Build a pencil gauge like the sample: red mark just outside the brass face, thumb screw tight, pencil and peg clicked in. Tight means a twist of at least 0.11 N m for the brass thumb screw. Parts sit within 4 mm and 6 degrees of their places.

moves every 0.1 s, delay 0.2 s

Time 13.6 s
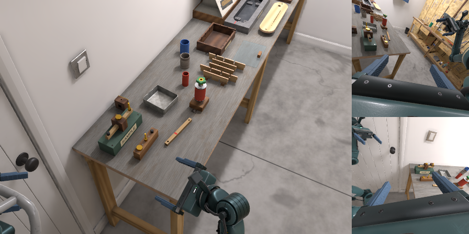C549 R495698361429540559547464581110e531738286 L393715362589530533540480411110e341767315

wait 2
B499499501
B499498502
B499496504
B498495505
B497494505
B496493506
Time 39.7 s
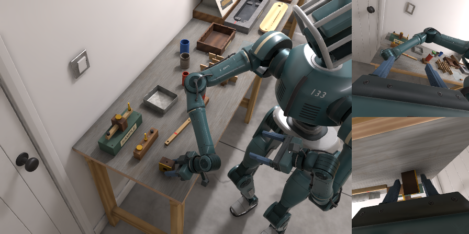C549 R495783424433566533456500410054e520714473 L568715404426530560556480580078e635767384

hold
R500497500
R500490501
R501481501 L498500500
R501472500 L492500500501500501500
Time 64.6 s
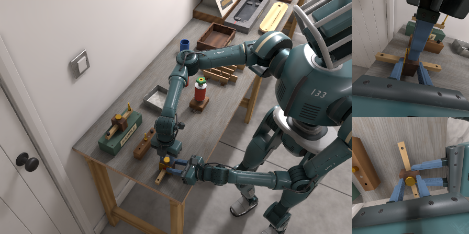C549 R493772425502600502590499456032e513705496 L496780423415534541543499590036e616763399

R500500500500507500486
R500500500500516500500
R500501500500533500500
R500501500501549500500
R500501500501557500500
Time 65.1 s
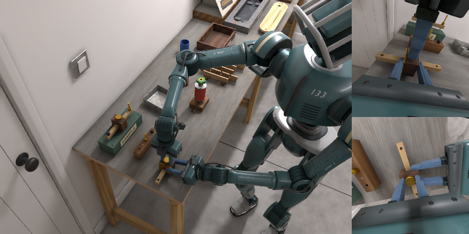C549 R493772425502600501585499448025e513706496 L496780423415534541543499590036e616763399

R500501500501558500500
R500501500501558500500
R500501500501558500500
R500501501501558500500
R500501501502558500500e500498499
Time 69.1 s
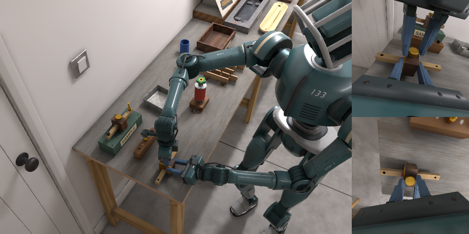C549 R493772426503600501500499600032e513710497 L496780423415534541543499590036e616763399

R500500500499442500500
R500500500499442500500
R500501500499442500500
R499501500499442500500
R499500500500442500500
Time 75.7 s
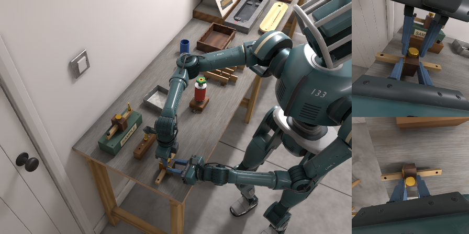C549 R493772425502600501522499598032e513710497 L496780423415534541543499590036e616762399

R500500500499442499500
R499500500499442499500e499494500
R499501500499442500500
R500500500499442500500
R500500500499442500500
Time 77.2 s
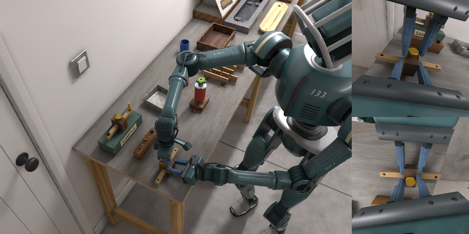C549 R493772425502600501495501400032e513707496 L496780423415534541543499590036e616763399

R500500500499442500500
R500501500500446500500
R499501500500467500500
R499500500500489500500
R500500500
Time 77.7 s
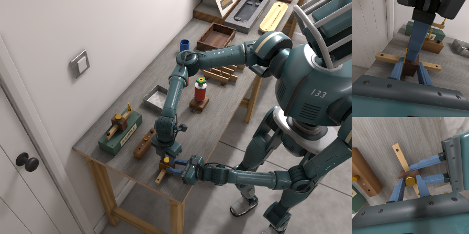C549 R493772425502600501586498448032e513706496 L496780423415534541543499590036e616763399

R500500500500500500500
hold
R500500500500501500487
R500501500500507500500
R500501500500516500500
R500501499501533500500
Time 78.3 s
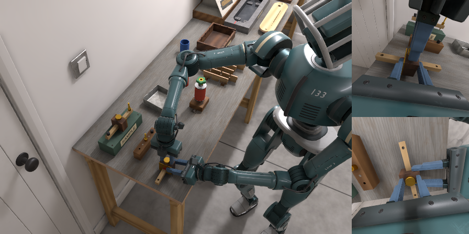C549 R493772425502600501590498457030e513706496 L496780423415534541543499590036e616763399

R500501499501549500500e500498499
R500501500501556500493
R500501500501558500504
R500501500501558500500
R500501500501558500500
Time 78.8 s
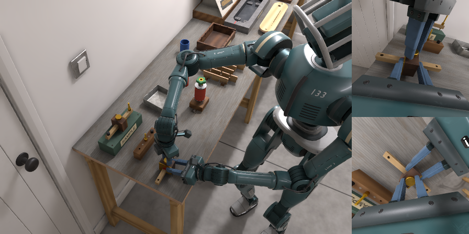C549 R493772425502600501542500409025e513706496 L496780423415534541543499590036e616763399

R500501500502558500500
R500501501502558500500
R500501501501558500500
R500501501501558500500
R500501501502558499500
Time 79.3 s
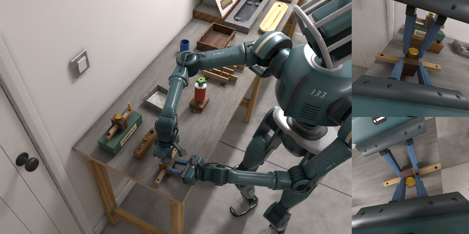C549 R493772425502600501438502422025e513707497 L496780423415534541543498590036e616763399

R500501501502558499500
R500501501501558499500e500499500
R500501501501558499500
R501501501501558500500
R501501501501558500500
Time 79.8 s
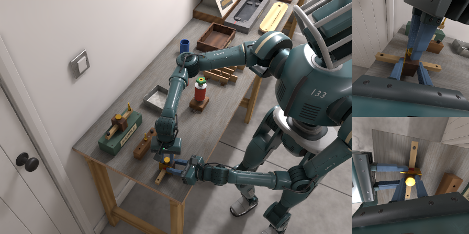C549 R493772425502600501402502521025e513708497 L496780423415534541543499590036e616763399

R501501500501558499500
R501501500501558499500
R501501500501558499500
R501501500501558499500
R501501500502558500500
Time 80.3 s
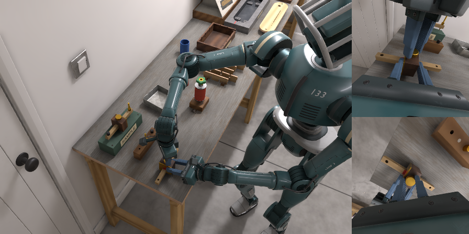C549 R493772425502600501474500597025e513709497 L496780423415534541543499590036e616763399

R501501500502557500500
R501501500501557499500e500500499
R501501500501558499500
R501501500501558499500
R501501499501554499500
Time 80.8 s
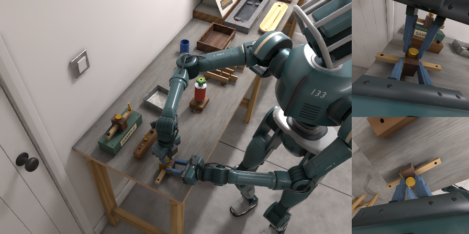C549 R493772425501600501574498567025e513710497 L496780423415534541543499590036e616763399

R501501499501534499500
hold
hold
hold
R500501499500493499510
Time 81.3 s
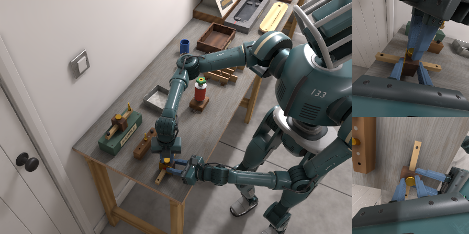C549 R493773426502600502600498499025e513711497 L496780423415534541543499590036e616763399

R500501499500484499507
R500500500499467499500
R499499500499451500500
R499499500499445500500
R500500500499444500500
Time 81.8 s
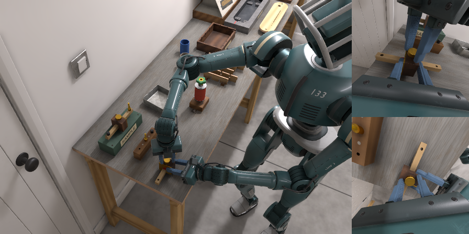C549 R493773425503600501597497525035e513711496 L496780423415534541543499590036e616763399

R500500500499444500500
R500500500500444500500
R499500500500444500500
R499501500499444499500
R500500500499444499500
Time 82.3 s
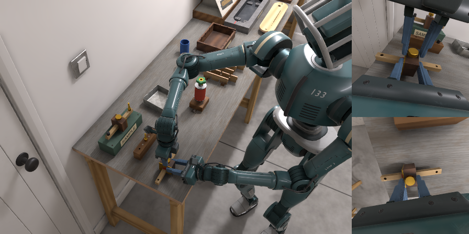C549 R493772425502600501525498597032e513710497 L496780423415534541543499590036e616763399

R500500500499444500500
R500500499499443500500
R500500500499443500500
R500500500499444500500
R499500500499444500500
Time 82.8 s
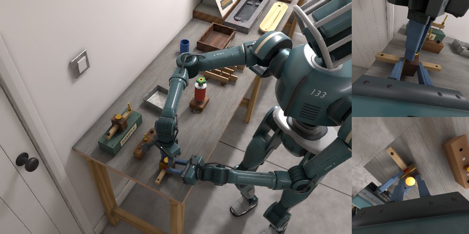C549 R493773425502600501427501568032e513709496 L496780423415534541543499590036e616763399

R499500500500444500500
R500501500500448500500e499494498
R500501500500468499500
R500500499500489499500
R500500500500498500500
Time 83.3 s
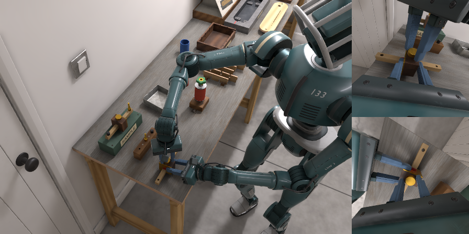C549 R493773425502600502404502471032e513707496 L496780423415534541543499590036e616763399

R500500500
hold
R500500500500502500487
R500500500500507500500
R499500500500515500500
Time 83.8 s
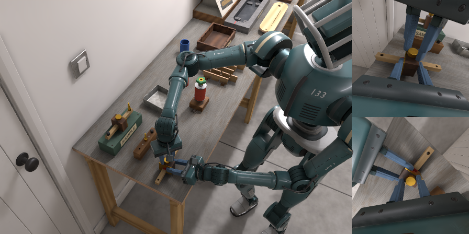C549 R493772425502600502408502461032e513707496 L496780423415534541543499590036e616763399

R500500500500530500500
R500500500500543500500
R500500500501548500493
R500500500501550500504
R500500500501550500500
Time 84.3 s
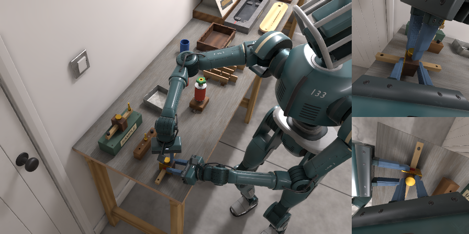C549 R493772425502600501400502504025e513707497 L496780423415534541543499590036e616763399

R500500500501550500500
R500500500501550500500
R500500500501550500500
R500500500501550500500
R500500500501550500500
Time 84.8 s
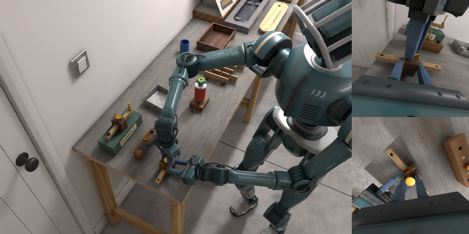C549 R493772425502600501445500584025e513709497 L496780423415534541543499590036e616763399

R501500500501549500500
R501500500501548500500
R500500500501541499500
R500500500501534499500
R500500500501531500500e500499499
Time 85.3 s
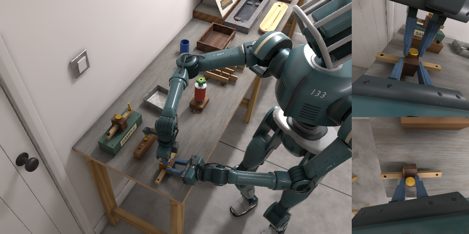C549 R493772425502600501534499594025e513710497 L496780423415534541543498590036e616763399

R500500500501528500500
R500500500500517500500
R500500500500507500500
hold
hold
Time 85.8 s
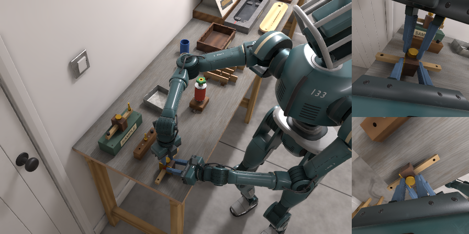C549 R493772425502600501576498565025e513710497 L496780423416534542544499590036e616762399

R499500500500500500510
R499500500500500500509
hold
hold
R500499500
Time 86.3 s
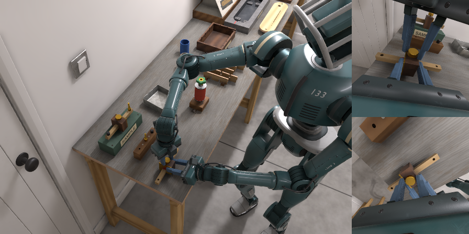C549 R493772425502600501576498565034e513710497 L496780423415534541543499590036e616763399

R501492500501499500500
R500483500501496501500
R498472502502488503500
R494467507503481505500
R488476514504477506500
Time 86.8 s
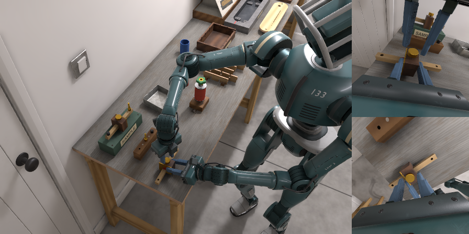C549 R493767426501600502573498568034e513709497 L496780423415534541543499590036e616763399

R483489521504475507500
R480497525503473508500
R479500526502473508500
R478501525502474508500
R478500525502474509500
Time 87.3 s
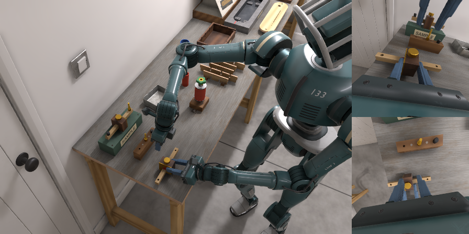C549 R485758436486599505534500594034e512702504 L496780423415534541543499590036e616763399

R479500525501473509500
R480500524500473509500
R481501522499475508500
R484503519499478507500e508497527
R490508512499484505500
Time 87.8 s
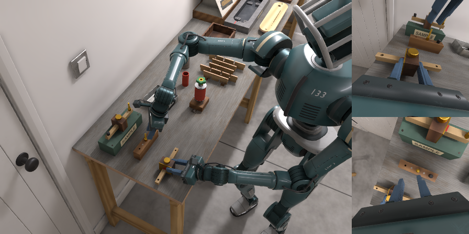C549 R473758449470595494484501599034e514701521 L496780423415534541543499590036e616763399

R496511504499490503500
R499509500500495501500
hold
hold
R500500500500500500500
